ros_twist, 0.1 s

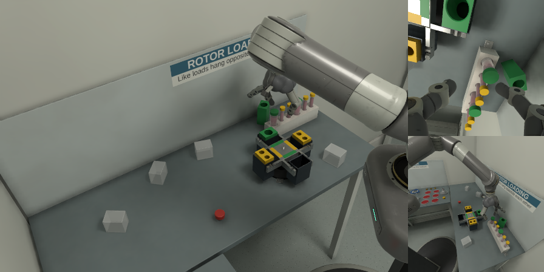R 362 -508 164, -10 -18 -98, 81 -59 3, 65, tips 0 -45 176, 30 125 157, 0 43 178, -30 116 164. Base. Camera 412 621 980, 17 -74 -65, -98 -17 -6

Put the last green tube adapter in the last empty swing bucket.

twist: {linear: {x: 0.063, y: -0.091, z: 0.010}, angular: {x: 0.06, y: -0.05, z: 1.72}}
gripper: {position: 0.065}
thumb: {thumb_x: 0.000, thumb_y: 0.000, thumb_z: 0.000}
index: {index_x: 0.000, index_y: 0.000, index_z: 0.000}
middle: {middle_x: 0.000, middle_y: 0.000, middle_z: 0.000}
ring: {ring_x: 0.000, ring_y: 0.000, ring_z: 0.000}
cmd_vel: {linear: {x: 0.000, y: 0.000}, angular: {z: 0.00}}
